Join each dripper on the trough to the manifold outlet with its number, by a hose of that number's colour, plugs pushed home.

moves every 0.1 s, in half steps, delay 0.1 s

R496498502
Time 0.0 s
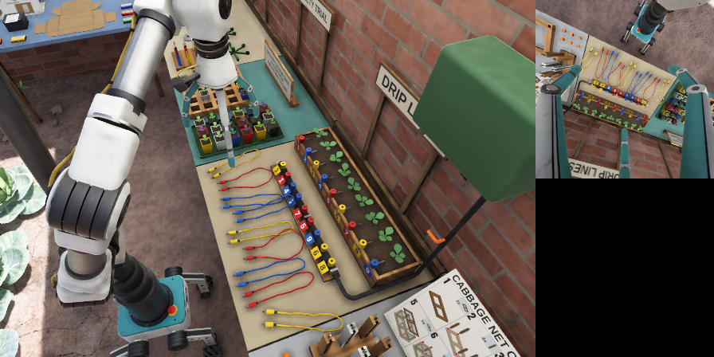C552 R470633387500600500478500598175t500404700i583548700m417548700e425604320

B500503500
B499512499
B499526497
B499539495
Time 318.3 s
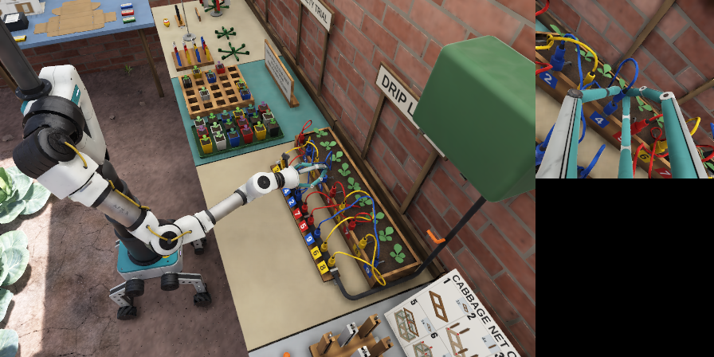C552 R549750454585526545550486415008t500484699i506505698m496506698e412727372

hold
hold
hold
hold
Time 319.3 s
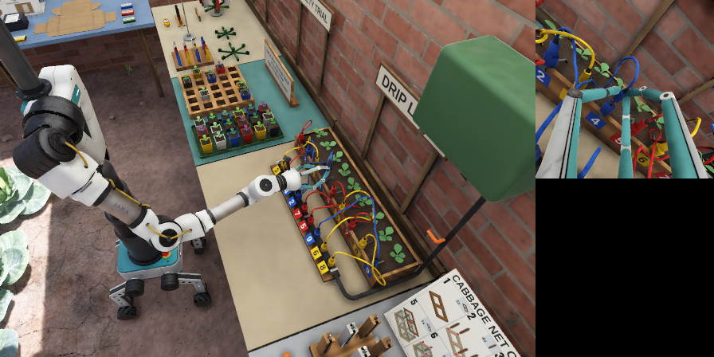C552 R551751453586522545549483415008t500484699i506505698m496506698e409730378

R496516500
hold
hold
R498504500500500500500t500517494i484489492m515488492
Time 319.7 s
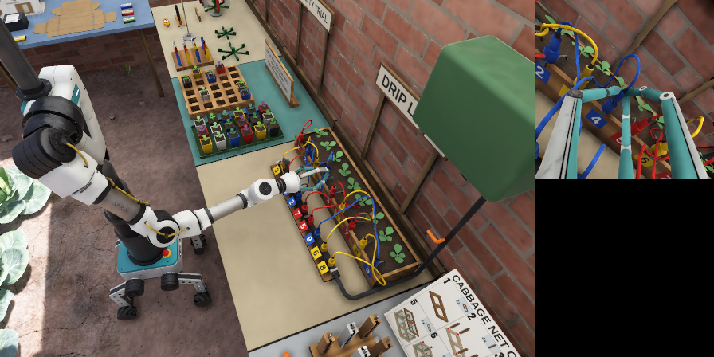C552 R551753453587520546549482415008t500485699i506505698m496506698e407732381

Rt500519493i481487491m517486491
Rt500521492i479486489m519484489
hold
Rt500524491i475483487m523482487
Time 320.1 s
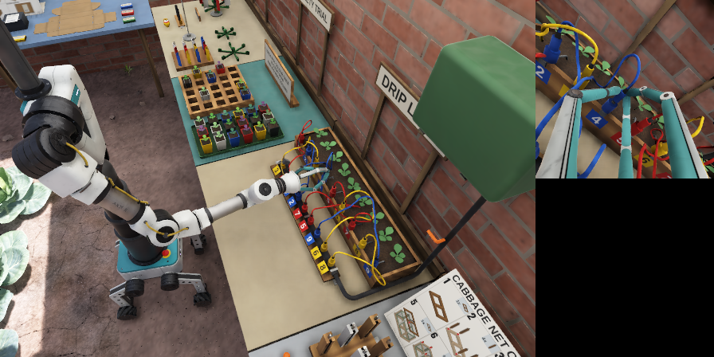C552 R551753453587520546549482415007t500485698i506505698m497507698e407732382

R498508500t500526490i472482485m526480485
R498512498i472481483m526480484
R498522496t500527489
R497530494i471481483
R497538492i471482484
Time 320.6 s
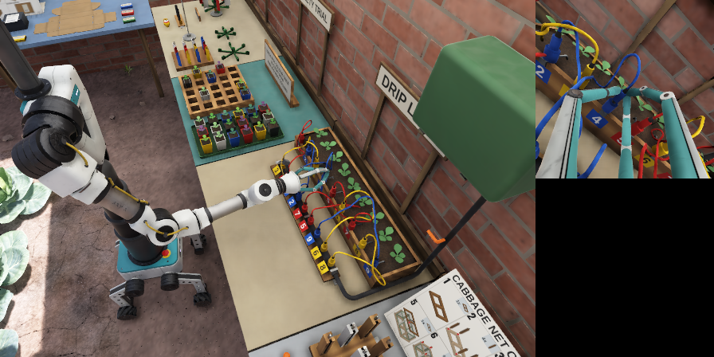C552 R551754453587519546549482415007t500485698i506505698m497506697e406733384

R499540490
R499542488
R499542486
R499540486
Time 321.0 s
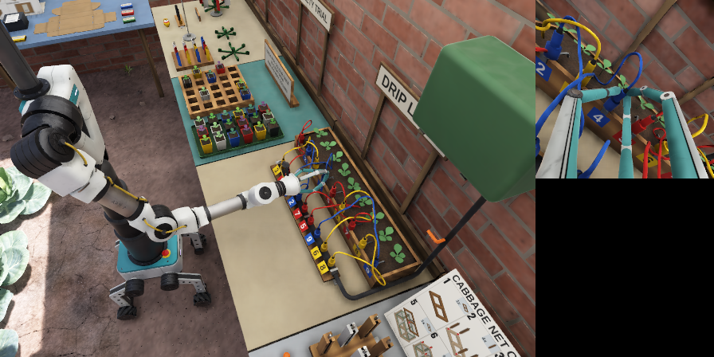C552 R551756453586518547550482415007t500485698i507506698m499507697e405733387

R498534482
R498534482
hold
hold
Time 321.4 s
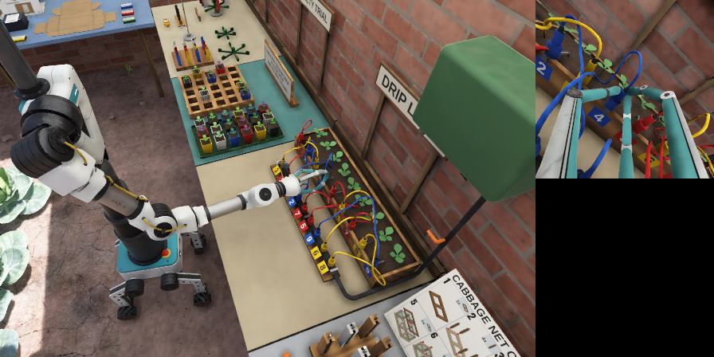C552 R551756453586518547550482415008t500485698i508505698m499506697e405734388

R499524488
R499514494t500527490i470482484
R500504498t500519493i479487490m514486491
R500498502t500504499i498498498m496497499
R498496502t500493501i511506501m483504502
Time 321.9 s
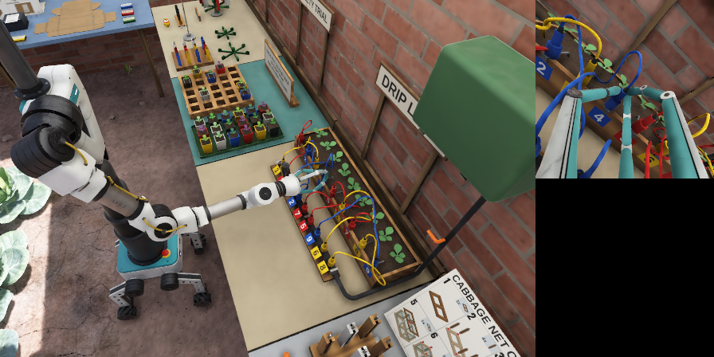C552 R551756453587519546549482415008t500484698i508505698m498506697e405733385

Rt500492501i513507502m481506502
Rt500492501i513507502m483506502
Rt500497501i505502501m495503501
Ri501500500
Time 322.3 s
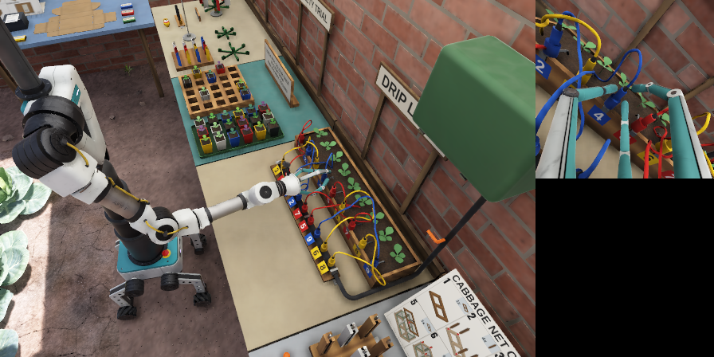C552 R551756453587520546549482415037t500475700i521513700m478512699e406733384

Rt500501500i499499500m502499500
Rt500501499
Rt500501499
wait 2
R492496497
R481492492
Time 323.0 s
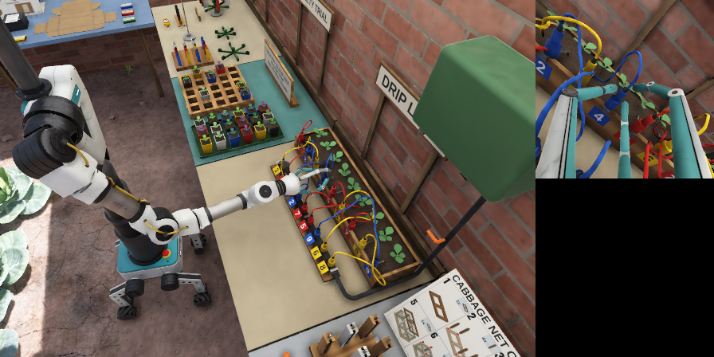C552 R551756453587520546549482415034t500477699i521512700m479512699e405733384

R462488482
R443480472498500502500e477500410
R422472462499500506500e476488370
R405464452497500510500e478470341
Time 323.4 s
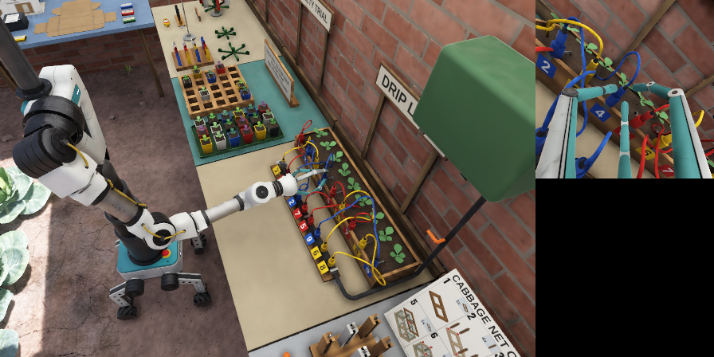C552 R545754450587521545549482415034t500477699i521512700m480512699e402734373

R390458447497500514500e479454331
R382456444496498517500
R377456442494498519500
R377454442494498519500t500496500i502502500m497502500
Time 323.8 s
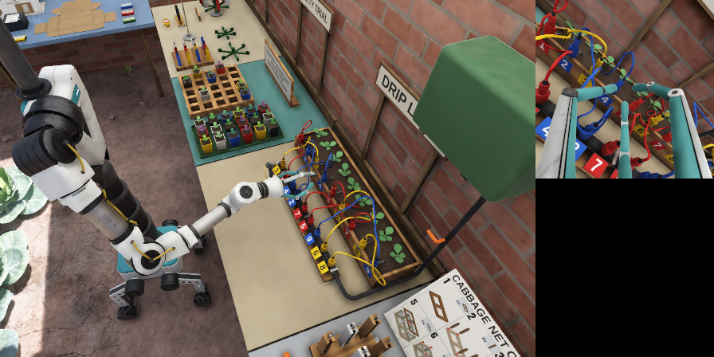C552 R530749441585528545550484415034t500477699i521512700m480512699e399726348

R380450444492498519500t500495500i503502500m496502500e474424368
R384444448494500519500t500497500m498501500e478420380
R395434455494500519500t500494500i506503500m495503500
R408426463494500517500t500497500i503502500m497502500
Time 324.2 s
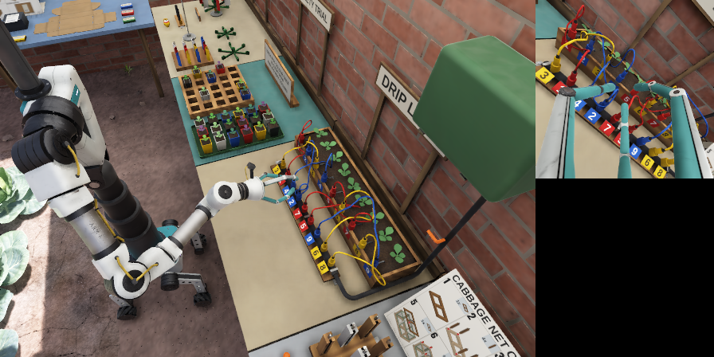C552 R512742432582537544552486416042t500472699i524514700m476513699e395715329

R423418472494498517500t500493500i506504500m493504500
R436418481493498515500i505503500
R450430487495500513500i504502500
R465448492497500508500
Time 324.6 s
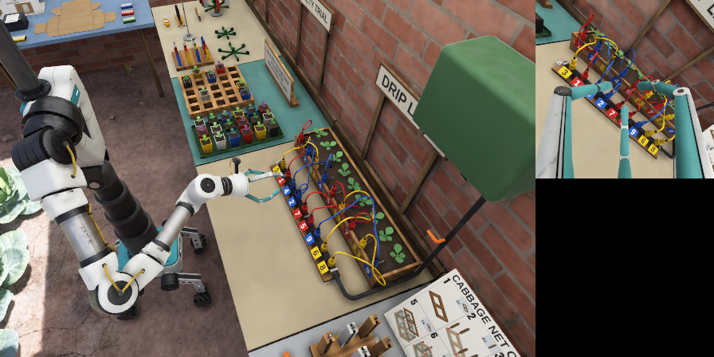C552 R500730427578545543553488416058t500464699i531518700m469518700e396704319

R479468496
hold
hold
R496496502
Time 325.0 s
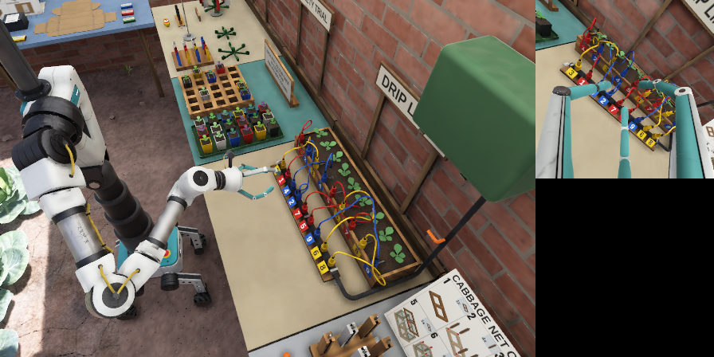C552 R496726426577548543554489416059t500464699i531518700m469518699e397702318

hold
hold
hold
hold
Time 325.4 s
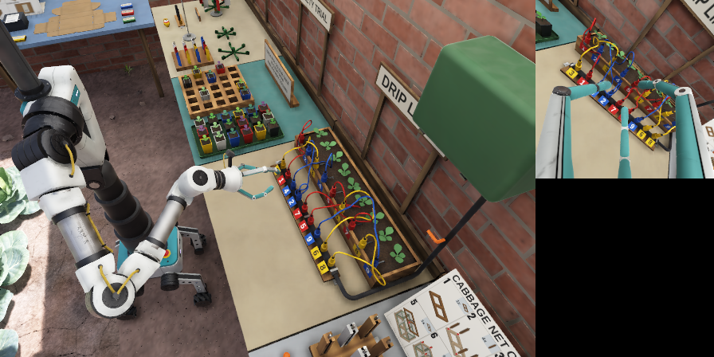C552 R496726426577548542554488416059t500464699i531518700m469518699e397702318

hold
hold
hold
hold
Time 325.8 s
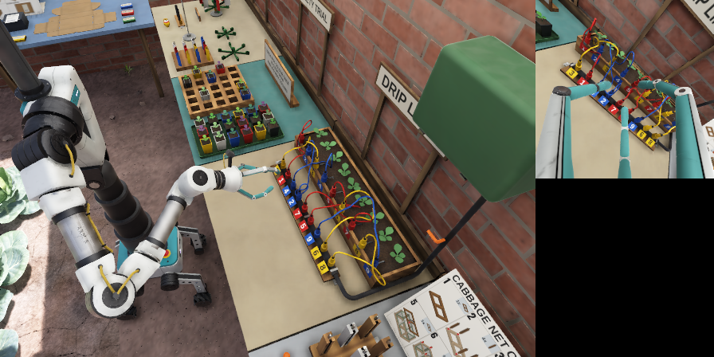C552 R496726426577548542554489416059t500464699i531518700m469518699e397702318

done
